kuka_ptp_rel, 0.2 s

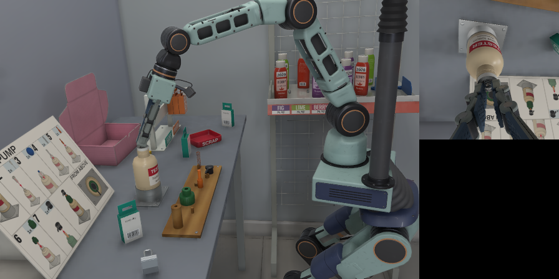R joints -28 22 16 80 -9 54 6, 519 399 185, 33 26 -91, -63 77 -1, 11. Torso joints 219. Base. Camera -109 1242 574, 42 -83 -37, -90 -42 -7

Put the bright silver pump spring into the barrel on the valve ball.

GRIP(25.4)
